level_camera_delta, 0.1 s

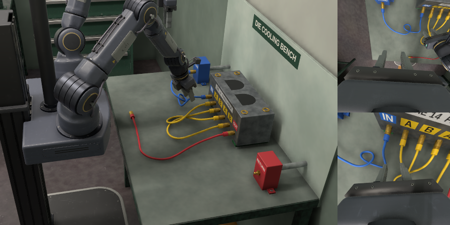R 118 937 1529, 32 92 22, 57 0 -82, 36. L 17 687 1723, 0 100 0, 24 0 -97, 40. Base. Camera 1034, 2 56 83, 100 -3 0

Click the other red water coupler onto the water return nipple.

R438506491499463501503 L500500500500500500500 B500500500
